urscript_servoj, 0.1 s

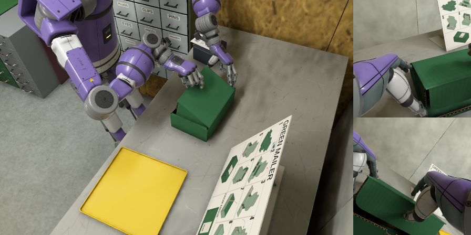R joints 67 26 -85 126 -8 -101 85, 434 -10 143, 41 -2 -91, 91 -4 41, 28, tips 14 17 124, 15 77 125, 6 44 74, -10 40 66. L joints 95 55 -110 113 34 -37 98, 471 121 85, -2 -42 -91, -100 -3 3, 96, tips 17 11 123, 24 -109 123, 6 -107 126, -10 -40 66. Torso joints 505. Base. Camera 799 -704 914, -35 53 -77, 87 50 -5
servoj([1.1616, 0.4596, -1.4772, 2.2020, -0.1336, -1.7642, 1.4848]) # right
rq_move(181) # right
set_thumb([0.014, 0.017, 0.124]) # right
set_index([0.015, 0.077, 0.125]) # right
set_middle([0.006, 0.044, 0.074]) # right
set_ring([-0.010, 0.040, 0.066]) # right
servoj([1.6554, 0.9602, -1.9187, 1.9735, 0.5862, -0.6444, 1.7148]) # left
rq_move(0) # left
set_thumb([0.017, 0.011, 0.123]) # left
set_index([0.024, -0.109, 0.123]) # left
set_middle([0.006, -0.107, 0.126]) # left
set_ring([-0.010, -0.040, 0.066]) # left
set_torso([0.505])
set_base([0.000, 0.000, 0.0000])

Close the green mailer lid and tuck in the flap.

servoj([1.1204, 0.4636, -1.5749, 2.1775, -0.3348, -1.7378, 1.5381]) # right
rq_move(221) # right
set_thumb([0.019, 0.022, 0.124]) # right
set_index([0.015, 0.076, 0.125]) # right
servoj([1.6209, 0.9536, -1.9089, 1.9662, 0.5274, -0.6557, 1.7491]) # left
rq_move(20) # left
set_thumb([0.013, 0.005, 0.124]) # left
set_index([0.022, -0.110, 0.122]) # left
set_middle([0.006, -0.106, 0.126]) # left
set_ring([-0.010, -0.040, 0.067]) # left
set_torso([0.504])
set_base([0.000, 0.000, 0.0002])
